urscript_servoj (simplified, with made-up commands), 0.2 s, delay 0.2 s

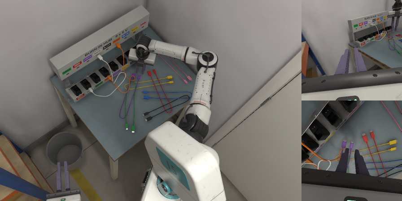R joints 38 87 -50 88 -92 78 81, 373 -571 865, 0 -1 -100, -99 -16 0, 20. L joints 44 57 -71 114 152 -4 85, 496 43 966, 51 -84 -17, -86 -51 -3, 16. Torso joints 376. Base. Camera 185 185 2254, 5 -40 -91, -93 -35 10
right: servoj([0.6682, 1.5219, -0.8692, 1.5390, -1.6136, 1.3677, 1.4146])
right: rq_move(216)
left: servoj([0.7593, 0.9968, -1.2469, 1.9826, 2.6480, -0.0628, 1.4814])
left: rq_move(222)
set_torso([0.376])
set_base([0.000, 0.000, 0.0000])

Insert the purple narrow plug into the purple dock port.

right: servoj([0.6518, 1.5098, -0.8820, 1.5519, -1.6542, 1.3410, 1.4448])
